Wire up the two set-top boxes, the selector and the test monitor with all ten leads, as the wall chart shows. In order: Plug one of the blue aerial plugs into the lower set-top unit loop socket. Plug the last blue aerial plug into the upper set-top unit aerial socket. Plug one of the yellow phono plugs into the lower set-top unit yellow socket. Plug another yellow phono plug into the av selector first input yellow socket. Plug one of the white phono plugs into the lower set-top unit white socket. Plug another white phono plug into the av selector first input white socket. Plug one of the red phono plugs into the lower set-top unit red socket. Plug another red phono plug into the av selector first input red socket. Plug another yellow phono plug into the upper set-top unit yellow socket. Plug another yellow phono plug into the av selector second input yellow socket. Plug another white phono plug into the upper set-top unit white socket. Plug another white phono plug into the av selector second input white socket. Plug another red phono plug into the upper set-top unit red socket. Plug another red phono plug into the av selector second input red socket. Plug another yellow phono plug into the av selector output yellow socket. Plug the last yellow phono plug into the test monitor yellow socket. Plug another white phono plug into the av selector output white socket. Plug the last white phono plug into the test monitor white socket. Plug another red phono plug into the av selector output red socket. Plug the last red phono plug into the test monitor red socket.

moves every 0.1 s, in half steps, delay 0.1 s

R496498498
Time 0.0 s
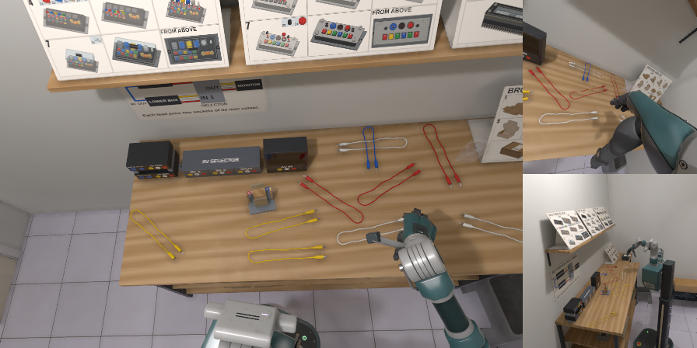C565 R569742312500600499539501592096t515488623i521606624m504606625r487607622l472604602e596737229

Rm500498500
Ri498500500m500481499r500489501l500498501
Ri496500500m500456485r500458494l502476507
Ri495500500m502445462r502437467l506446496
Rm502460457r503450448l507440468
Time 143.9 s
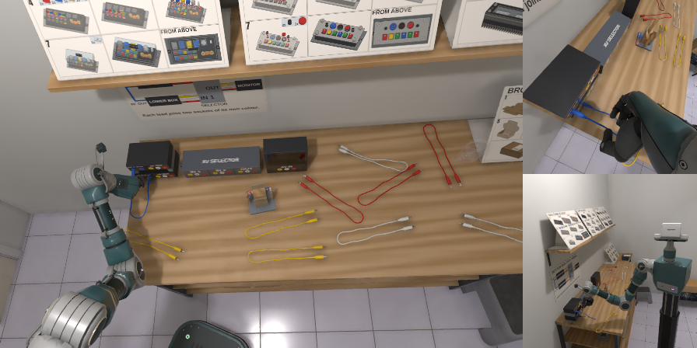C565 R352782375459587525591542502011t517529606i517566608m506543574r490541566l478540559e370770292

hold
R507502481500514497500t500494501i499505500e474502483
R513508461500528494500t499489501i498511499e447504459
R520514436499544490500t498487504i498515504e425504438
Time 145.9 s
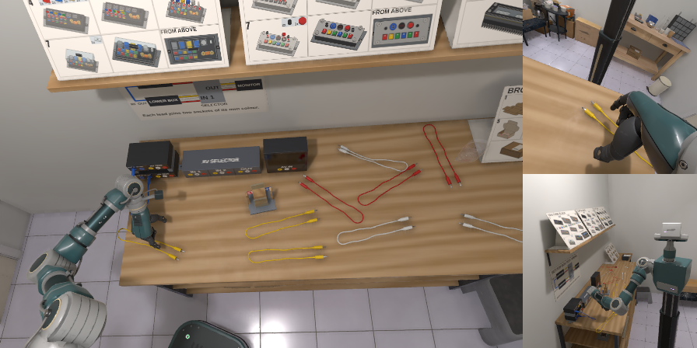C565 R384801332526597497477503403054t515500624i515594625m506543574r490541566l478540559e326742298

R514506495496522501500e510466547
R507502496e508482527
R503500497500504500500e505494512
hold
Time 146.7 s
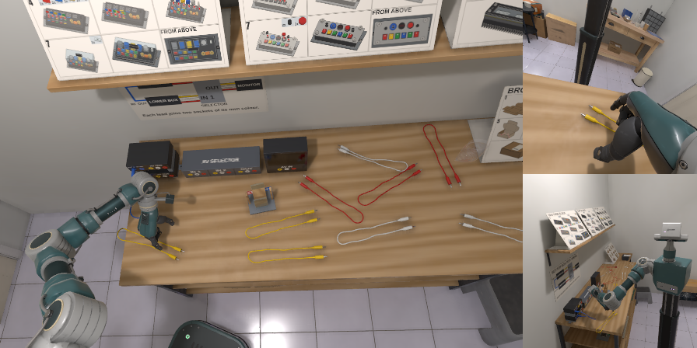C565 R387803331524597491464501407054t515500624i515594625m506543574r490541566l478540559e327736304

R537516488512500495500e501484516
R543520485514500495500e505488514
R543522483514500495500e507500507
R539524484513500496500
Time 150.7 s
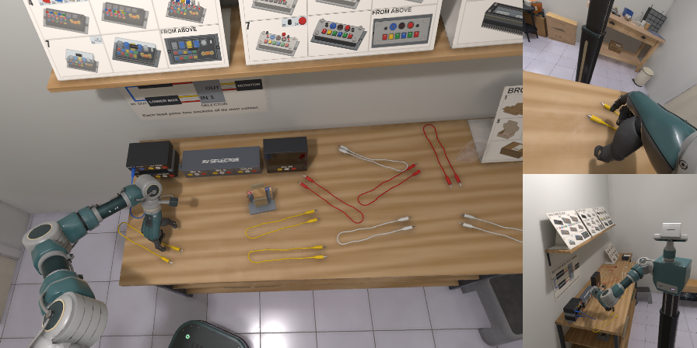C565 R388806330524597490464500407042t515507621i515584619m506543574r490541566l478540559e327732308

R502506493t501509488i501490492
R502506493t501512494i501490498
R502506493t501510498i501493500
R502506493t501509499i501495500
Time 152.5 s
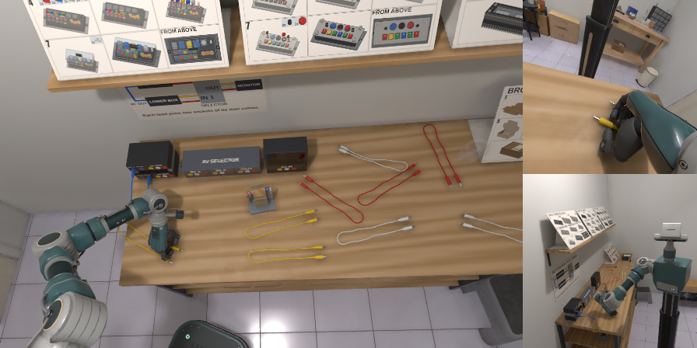C565 R390820323524597491466500406011t517529606i517565607m506544574r490540566l479539560e329739304

R502504496503500500500
R502508496
R500510497
R500510497
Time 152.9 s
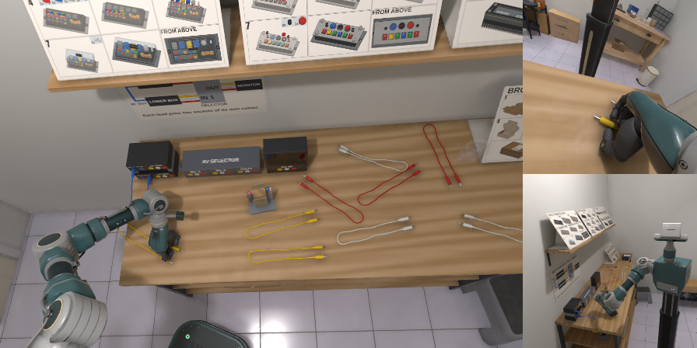C565 R390821323525597492466501406010t518529606i517565607m506544574r490540566l479539560e329740304

R500498497
Rt500499501
hold
hold
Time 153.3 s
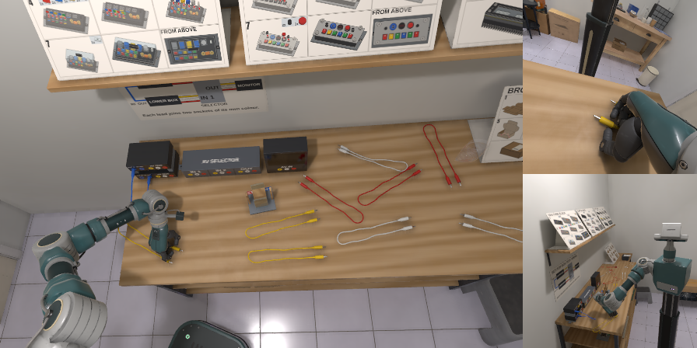C565 R390821323525597492466501406011t518528606i517565607m506544574r490540566l479539560e329740304

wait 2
R500500497t500504500i500497500
R500502497t500505500i501496500
Ri501495500
Ri501495500
Ri500495500
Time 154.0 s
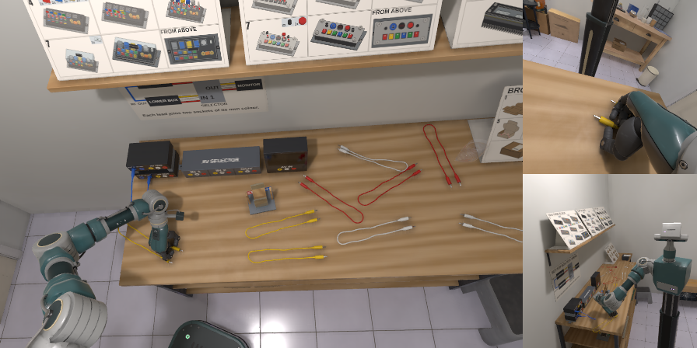C565 R390821323525597492466501406005t518532606i518561608m506543574r490540566l479539560e329740303

Rt500502500i500495500
Rt499503500i500495500
Rt500502498i501497498
R501500499t501510494i502490493m500500497r500500497l500500498
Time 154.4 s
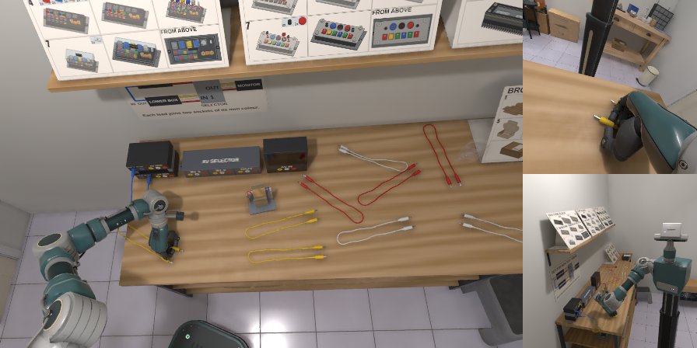C565 R390821323525597492466501406001t518534606i518557608m506543574r490540566l479539560e329740303

R501490499t502517490i503485489l501500497
R503474497500498500500t502513493i503488492m500500497r500500497
R501450499499496499500t501510496i502491496m500500497r500500497l501501497
R501430504496492496500t501505499i501495499m500500497r500500497
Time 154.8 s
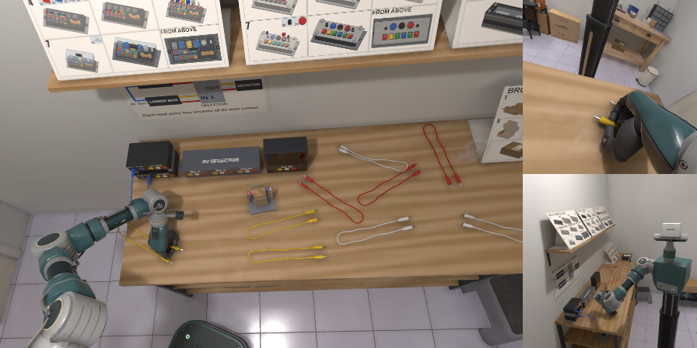C565 R390818323525597492467501406000t518535605i519556606m506543571r490540563l479539557e327738303

R501412513492484485500m500500497r500500497l500500498e471452507
R502400520487476477500t501506497i501493496m500500497r500500497l500500498e466450501
R501390526485468471500t501507496i501492495m500500497l500500498e469476477
R501384526483464467500t501509496i501491495m500500497r500501497l500501498
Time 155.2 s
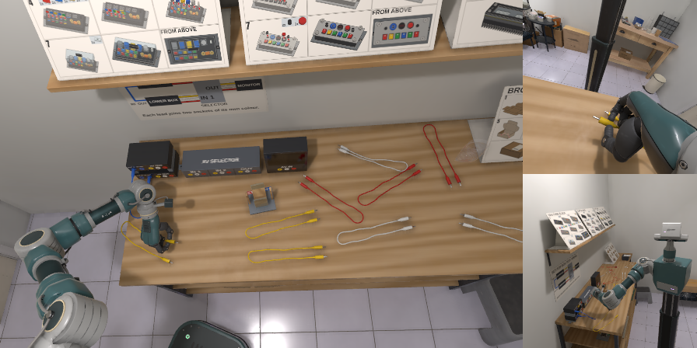C565 R390798327536593489479497402000t518535606i520556608m506544567r490540559l479540554e320730301

R501380526485460462500t501510495i501490494m500500497l500501498
R501376528489460461500t501511495i502489494m500501498
R501372528492458461500i502489493r499501499l500501499e474494459
R501372528492458461500m500501499e475492460
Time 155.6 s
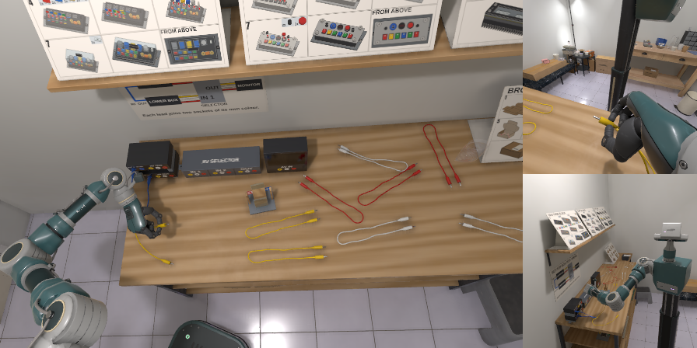C565 R391772333561579495506489401000t518535606i519556607m506544563r490541557l479541552e314729292

R503372527495460461500r499502499e480496459
R503372527499460463500e492518459
R503370524501462465500t504511494i496491494e512554460
R504372523502462466500e534580472
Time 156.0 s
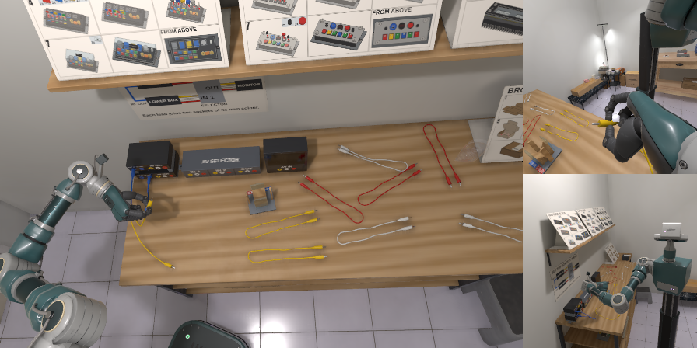C565 R392744340578562513530481407000t516535606i525554607m506545563r490543556l478542551e311732283

R504372523503464468500e552588489
R503372521505464469500e563582508
R503372521506464471500e567568523
R506374522506464471500e570556539
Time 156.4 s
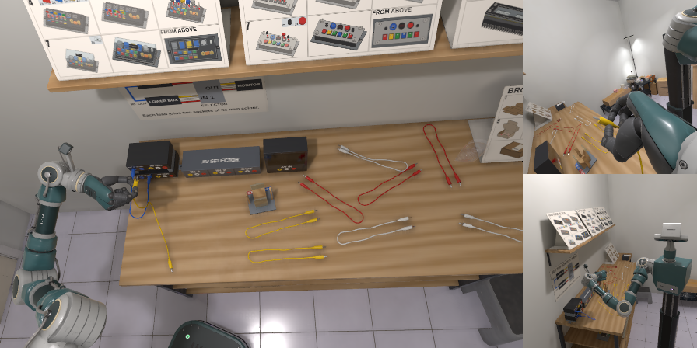C565 R392717347583544535549475416000t518535606i520555607m506545563r490543556l478542551e323747283

R517376522509466471500e584550561
R531382523510466472500e598540576
R558396523508468476500e583522571
R582416520508474482500e558504556
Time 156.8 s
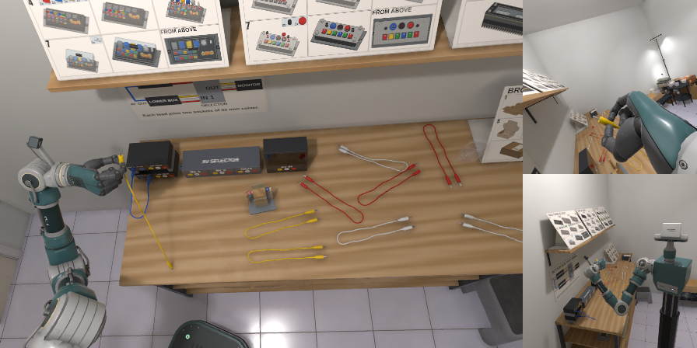C565 R396690353578525557563469429000t518535606i520555607m506545563r490543556l478542551e339755297

R603448513506482489500
R613476509505488493500
R617498505
R614510505
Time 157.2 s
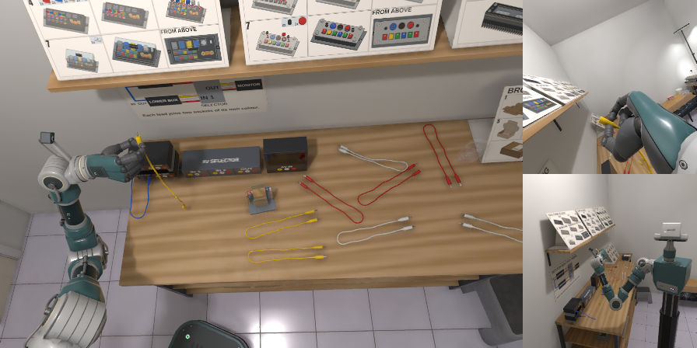C565 R418680356572518567568466435000t518535606i520555607m506545563r490543556l478542551e349754305

R593526508500498506500
R556538512498496513500
R489542512495494518500
R431540510495494521500
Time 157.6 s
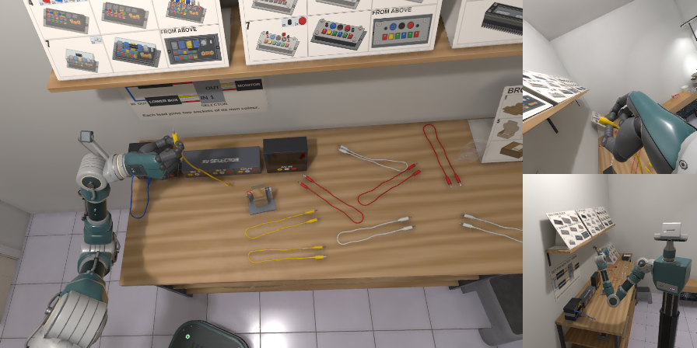C565 R433686359570522568571469437000t518535606i520555607m506545563r490543556l478542551e350754307

R403536509495494521500t503509495i501492495
R399532510495494518500t502508496i500493496
R403532512493494517500t502509495i500491495e456492469
R405532510493492519500t502511495i501490494e473498476
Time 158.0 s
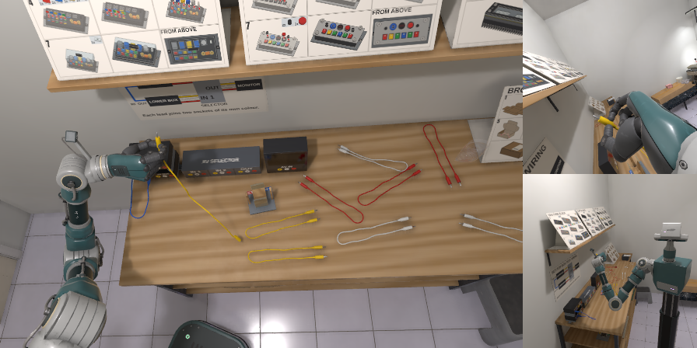C565 R413694362562534570578477442000t519535606i519556607m506545563r490543556l478542551e338752299

R403534509493492519500e496506487
R402538507490492519500e509512495
R408552508489490521500e495508486
R419568506487486525500e473502467
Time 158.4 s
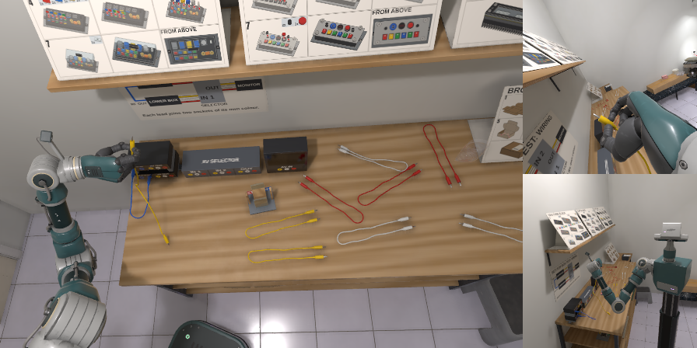C565 R392703365553546571584485447000t520535606i520556607m506545563r490543556l478542551e337754296

R441590500486484529500e471506453
R462606497483482532500e482514447
R478618493480480531500
R483622493480480531500
